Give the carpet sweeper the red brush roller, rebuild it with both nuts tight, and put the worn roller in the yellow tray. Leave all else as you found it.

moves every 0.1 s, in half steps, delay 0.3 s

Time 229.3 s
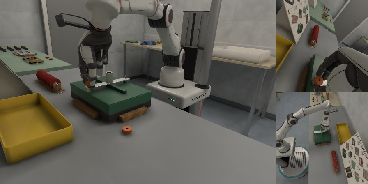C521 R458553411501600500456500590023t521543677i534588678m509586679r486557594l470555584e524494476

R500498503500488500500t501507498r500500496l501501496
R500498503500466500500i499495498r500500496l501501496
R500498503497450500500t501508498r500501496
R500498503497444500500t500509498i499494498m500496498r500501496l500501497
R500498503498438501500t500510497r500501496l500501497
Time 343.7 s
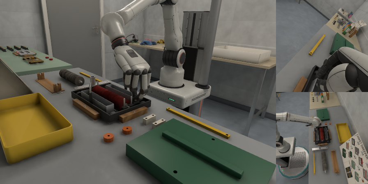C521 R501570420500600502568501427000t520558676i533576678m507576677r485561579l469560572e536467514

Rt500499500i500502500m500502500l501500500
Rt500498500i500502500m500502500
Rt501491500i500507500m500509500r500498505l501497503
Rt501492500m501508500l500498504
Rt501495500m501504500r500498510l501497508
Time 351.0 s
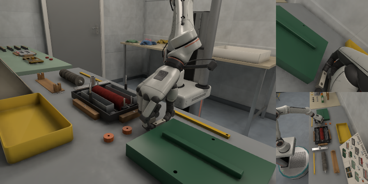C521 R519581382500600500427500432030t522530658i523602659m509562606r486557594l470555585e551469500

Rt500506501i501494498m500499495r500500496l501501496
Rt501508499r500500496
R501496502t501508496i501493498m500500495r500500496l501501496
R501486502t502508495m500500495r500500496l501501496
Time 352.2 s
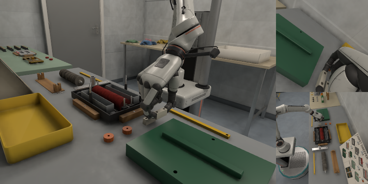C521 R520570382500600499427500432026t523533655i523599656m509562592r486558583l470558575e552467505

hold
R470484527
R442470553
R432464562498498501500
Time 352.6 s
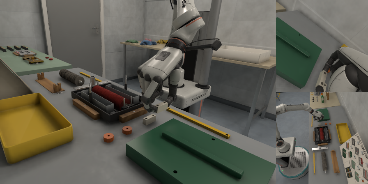C521 R520566382500600500427500432027t523533655i523599656m509564589r485560580l469559573e552467506

R433468560
R433470560
R435474559
R444494554501500502500
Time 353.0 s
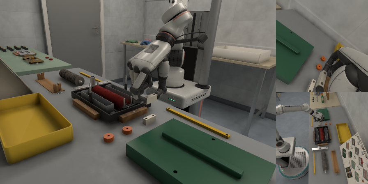C521 R508560392500600499427499431027t523533655i523599656m509564589r485560580l469559573e551464517

R456516541
R475532523
R492532509
R500520503
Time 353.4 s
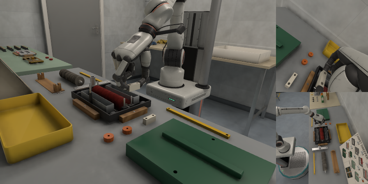C521 R496557403500600499428499431027t523533655i523599656m509564589r485560580l469559573e551463523

hold
hold
R500506500
R502514499500500503500
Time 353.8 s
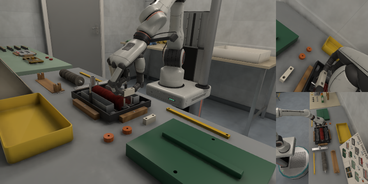C521 R493563406499600500428499431027t523533655i523599656m509564589r485560580l469559573e550463523

R500518500
R498516501
R500510503
hold
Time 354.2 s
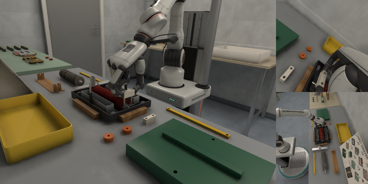C521 R493565405498600500428498431027t523533655i523599656m509564589r485560580l469559573e550463521

hold
hold
R500516500
R500532500
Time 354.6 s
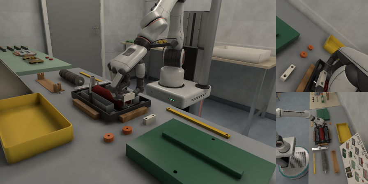C521 R493567405498600500428498431027t523533655i523599656m509564589r485560580l469559573e550463521

R501534502
R501520502
R501510502
R501502502500500500500
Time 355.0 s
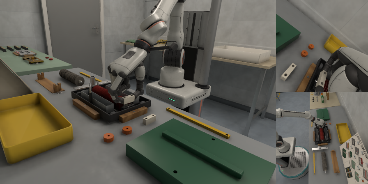C521 R493571405498600500428498431027t523533655i523599656m509564589r485560580l469559573e549463519

hold
hold
Rt500503499i500496499
Rt501500500i500499500
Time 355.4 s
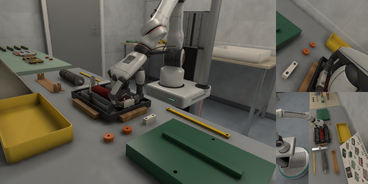C521 R493574405498600500427498431028t523532655i523600656m509564589r485560580l469559573e549464518

Rt500499500i500501500
Rt500499500i500502500
Rt499498501i499502502
Rt498497503i499502505
Rt495496508i498504509m500499506r500499502l500499502
Rt499497506i499503505m500499508r500498509l501497508
Rt500499503m500500508l500499506
Rt501500501m500500508r500499504l500499503
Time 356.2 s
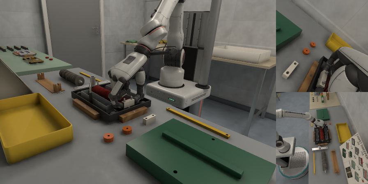C521 R493574405498600500428498431032t522530656i523603659m509564589r485560580l469559573e549464518

R500480503m500499507r500500503l501500502
R500446503t501500500m500499506r500500503l501500502
R509424495503500503500r500500503l501500502
R526420481508500506500r500500503l500500502
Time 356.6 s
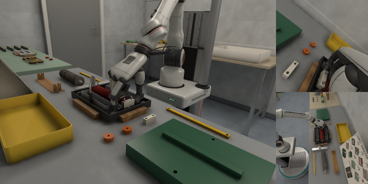C521 R493574405498600500428498431036t521527663i522606664m509563600r486558588l469557579e549464518

R548448463515500511500l500500502
R566492445522500518500r500499502
R576530438528502521500l501499501
R574546439525502521500l501499501
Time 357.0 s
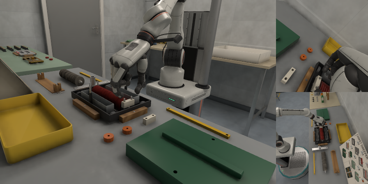C521 R496559402494600503428498431035t522527663i522606664m509562605r486558592l469557582e551463520

R560550453518500516500l501499501
R537552472512498511500
R517542489
hold
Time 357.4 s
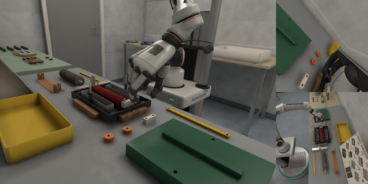C521 R509563392481596519427499432035t522527663i522606664m509562605r486557594l470556584e553468504

R500500503500500500500
hold
hold
R492514506
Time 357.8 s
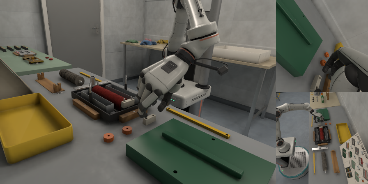C521 R514572388476594524427499431035t522527663i522606664m509562605r486557594l470555584e554472495

R486526511499498498500
R487532513
R492528512
R493524511
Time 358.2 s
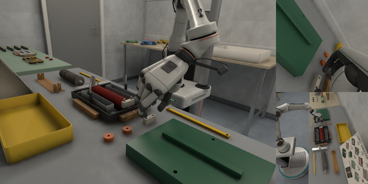C521 R514573388476594525427500432035t522527663i522606664m509562605r486557594l470555584e554472495

R495516507
hold
R500502503
hold
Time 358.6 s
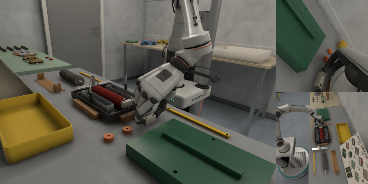C521 R511580390477594524428500431035t522527663i522606664m509562605r486557594l470555584e553472495

hold
Rt502505492i502495492
hold
Rt501504494i501496495
R500498503t500499502i499500500
Rt499501504i500497500m500500499r500501498l500500499
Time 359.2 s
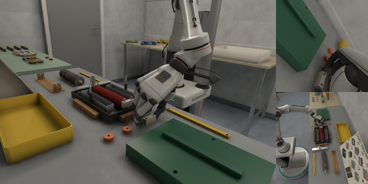C521 R511581391477594524428500431030t523531658i523602659m509562605r486557594l470555584e553472494

Rt500505502i501495499m500499495r500500496l501500496
Rt500507499i501493498r500500496l501501496
Rt501507499m500500495r500500496l501501496
R500492503t501508494i501492497m500500495r500500496l501501496
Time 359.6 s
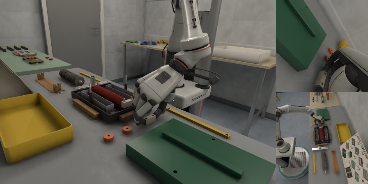C521 R511581391477594524428500431029t523531658i523601657m509562605r486557594l470555584e553472494

R500482503r500501496
R501466502t501507495m500500496r500501496l500501497
R501452502i501493498m500500496r500501496l500501497
R500444503m500500496r500501496l500501497
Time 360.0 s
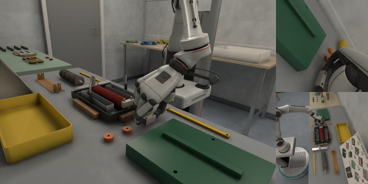C521 R511580391477594524428500431026t523533658i523599657m509561598r486557588l470557579e553472495

R500442503m500501496r500501497l500501497
R500454503r499501497
Rm500502498r499502498l500501499
R498496501
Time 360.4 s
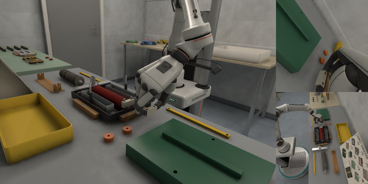C521 R511571391477594524428500431026t523533655i524599656m509561593r486558583l470558574e553470498

hold
R500498503t501507499m500501499r500502499
R486488517
R461466540
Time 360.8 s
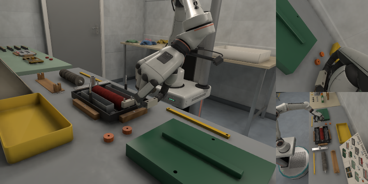C521 R511566391477594524428500431027t523533655i524599656m509563590r486560580l469559572e553470500

R442448558
R437448565
R434458568
R432468569500502503500
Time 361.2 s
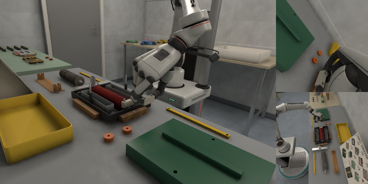C521 R507563394476594524428500431028t523533655i524599656m509564589r486561579l469559572e553468504

R432478572
R431486573
R428492573
R428494573500500503500
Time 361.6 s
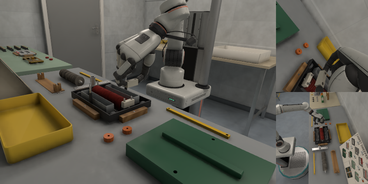C521 R491553411476594523428499431028t523533655i524599656m509564589r486561579l469559572e552463520

R428496573
R428500573
R428504573
R429506571500502503500
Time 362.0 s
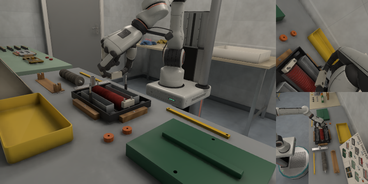C521 R477552424476594523428499431028t523533655i524599656m509564589r486561579l469559572e552462528

R435516566
R447532555
R465542536500500503500
R486544517
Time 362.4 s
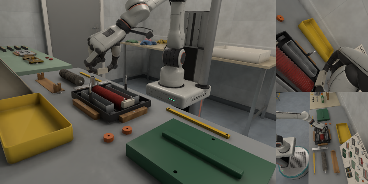C521 R460553440476594523428498431028t523533655i524599656m509564589r486561579l469559572e554461533

R498534504
R502516499i501492497
hold
hold
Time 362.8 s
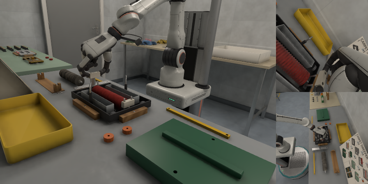C521 R452561448475594523427497431028t523533655i524599656m509564589r486561579l469559572e552462532

hold
R500506503503500500500
R500512503
R500516500501498502500
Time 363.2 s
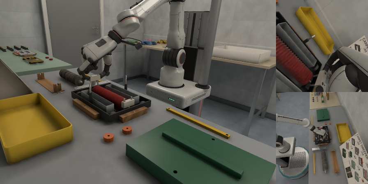C521 R452563448474594523427497431028t523533655i524599656m509564589r486561579l469559572e552462532

R500516500
R501510502500500500500
hold
hold
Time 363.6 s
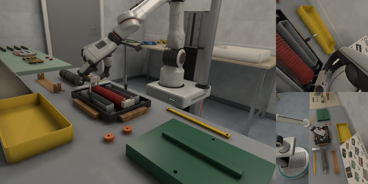C521 R452565448474593524428498431028t523532655i524599656m509564589r486561579l469559572e551462531

hold
R500516503
R498532504
R498534504
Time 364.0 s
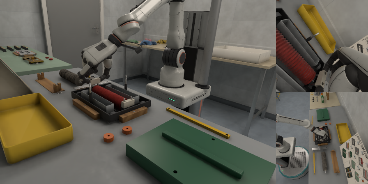C521 R452567448474593524428498431028t523532655i524599656m509564589r486561579l469559572e550462530

R498522501
R501510502
hold
hold
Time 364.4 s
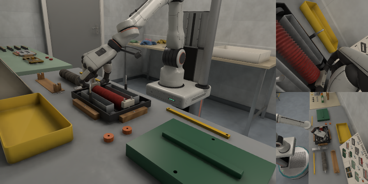C521 R452573448474593524428498431028t523532655i524598656m509564589r486561579l469559572e549462528

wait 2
Rt500505499i501494498
Rt500502500i500498500
Rt500499500i500501500
Rt500499500i500501500
Rt500498500i500502501
Rt499498502i499502503
Rt500494508i498505509m500499503r500499502l500499502
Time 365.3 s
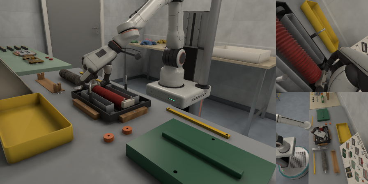C521 R452573448474593524428498431030t523531655i523600656m509564589r486561579l469559572e548462528

Rt498497507i499504507m500499508r500500505l500500504
Ri499502503m500499508r500498505l500499505
Rm500500509r500495506l502496506
R500494500t500501500m500499507r500497506l501497507
R500470500m500499506r500500503l501499505
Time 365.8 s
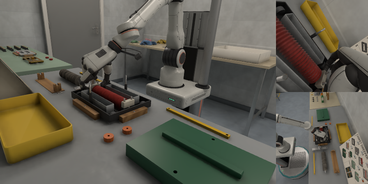C521 R452574448474593524428498431037t522526663i522605664m509563595r486561583l469559575e548462528

R500444503m500499504r500500503l501500503
R499426511r500500503l501500502
R495428519r500500503
R491470536r500500503l500500501
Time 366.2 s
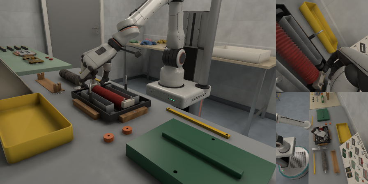C521 R452569448474593524428497431035t521527663i522605664m509562604r486557590l470556583e549462529

R487514547
R491522536r500500501
hold
hold
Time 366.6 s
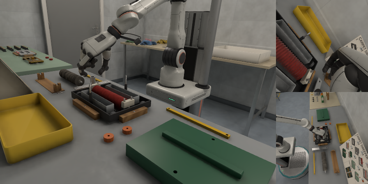C521 R450560454474593524428497431035t521527663i522605664m509562605r486557593l470555585e554461535

hold
hold
hold
R500502500
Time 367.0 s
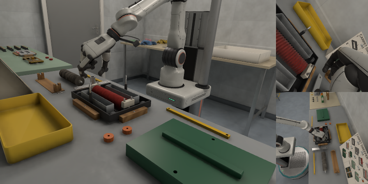C521 R449562457474594524428498431035t521527663i522605664m509562605r486557594l470555585e555461536

hold
hold
hold
R489480540496500495500t502506491i502495492
R478462578491500489500t503511492i503489493
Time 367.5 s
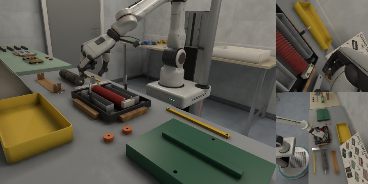C521 R449562456474593524428498431035t521527663i522605664m509562605r486557594l470555585e554461535

R474464594487502487500t502511494i502489495
R472478595487502487500t501508499i501491499
R469496598487502487500i500494500
R471512599489502486500i501495500
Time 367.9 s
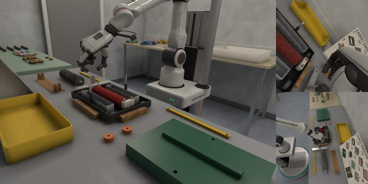C521 R447557466479596520428498431022t524536655i524597657m509562605r486557594l470555585e558461538

R471526599489502486500t500502500i500496500
R471534597489502486500t500502500
R471542594490502488500t500503500
R473546590491502489500t500499499i500498499
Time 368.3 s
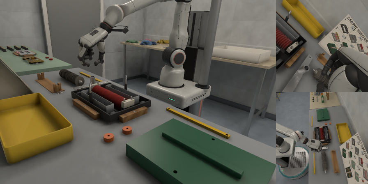C521 R441558487489599510427498432012t524542655i525589657m509562605r486557594l470555585e562462539

R479548569492502491500t501502498i501496498m500500499r500500498l500500499
R489548543495500494500t500502500i500499500m500500501r500501500l501500500
R495536522t500503499i500497499m500501500r500500499l500500499
Rt500501501i500502501m500500501r500500501l501500500
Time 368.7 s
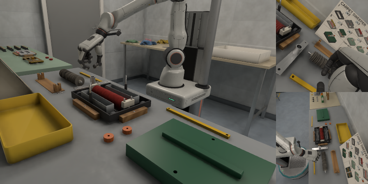C521 R435567507498600500426499433010t524543654i525587657m509562605r486557594l470555585e553461537

Ri500501500
Rt500500501m500500501l500500501
hold
hold
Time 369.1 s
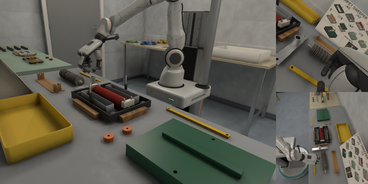C521 R434573511500600498426499432007t524546654i525586657m509562605r486557593l470555584e546462537

hold
R502500499
hold
R502498499
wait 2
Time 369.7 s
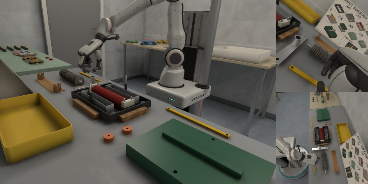C521 R434573511500600499426499433007t524546655i525587656m509562606r486557594l470555585e547462537

R501516502500502500500
R503532503
R504536502
R503530503
R501524502
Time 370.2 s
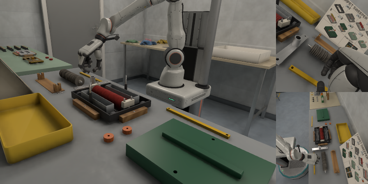C521 R434574511500600499426499433007t524546655i525587656m509562606r486557594l470555585e546462537

R500516500
R502508499
hold
hold
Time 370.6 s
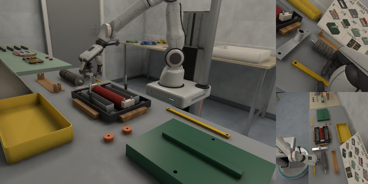C521 R434582511500600499426499433007t524546655i525587656m509562606r486557594l470555585e543462537

hold
Rt500506500i500496501
hold
Ri500495500
Rt500499500i500498500
